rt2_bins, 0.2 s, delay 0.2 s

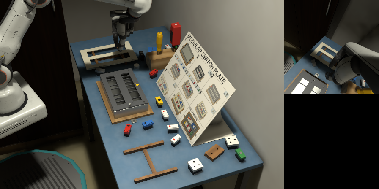R 606 -38 182, -20 -5 -98, 23 97 -10, 9, tips 22 43 177, 22 85 179, 9 62 105, -14 57 94, -31 56 84. Base. Camera -160 -1231 1155, 45 59 -67, 79 -61 -1

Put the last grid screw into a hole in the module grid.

0 124 133 117 129 120 115 250 128 132 127 128 125 127 129 128 127 128 127 127 128 128 128 128 128 128
